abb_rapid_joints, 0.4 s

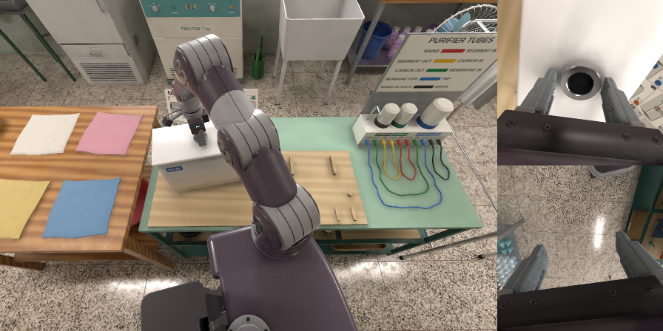R joints 27 -4 20 125 0 39 -27, 293 -307 451, 0 0 -100, 0 100 0, 94. L joints 109 56 -2 89 1 37 -104, -89 634 295, 1 0 -100, -9 100 0, 63. Torso joints 899. Base. Head 76 60. Camera -44 67 998, 12 49 -86, 97 -24 0
T_ROB_R: MoveAbsJ [27.1,-3.9,19.8,125.4,0.0,38.8,-27.0], vmax, fine, tool0;
T_ROB_R: g_MoveTo 94.0;
T_ROB_L: MoveAbsJ [108.8,55.9,-1.5,89.0,1.1,37.0,-104.4], vmax, fine, tool0;
T_ROB_L: g_MoveTo 62.6;
Set_torso [899.0];
Set_base [0.0,0.0,0.0];
Set_head [75.9,59.7];

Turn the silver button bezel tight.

T_ROB_R: MoveAbsJ [27.1,-3.9,19.8,125.4,0.0,38.8,-27.1], vmax, fine, tool0;
T_ROB_L: MoveAbsJ [108.8,55.1,-0.2,88.6,1.4,36.6,-53.4], vmax, fine, tool0;
